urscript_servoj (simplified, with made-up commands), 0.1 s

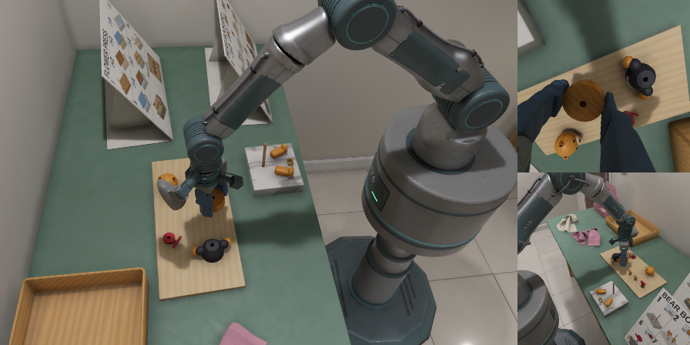R joints -10 48 92 0 39 41, 624 105 81, 0 0 -100, 51 86 0, 55. Torso joints 249. Base. Camera 585 723 970, -8 -63 -77, -100 6 5
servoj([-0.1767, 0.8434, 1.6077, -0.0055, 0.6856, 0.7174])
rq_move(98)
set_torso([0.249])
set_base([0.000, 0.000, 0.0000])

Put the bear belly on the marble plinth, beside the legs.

servoj([-0.1306, 0.7308, 1.7432, -0.0095, 0.6757, 0.5786])
rq_move(125)
set_base([0.000, 0.000, 0.0001])
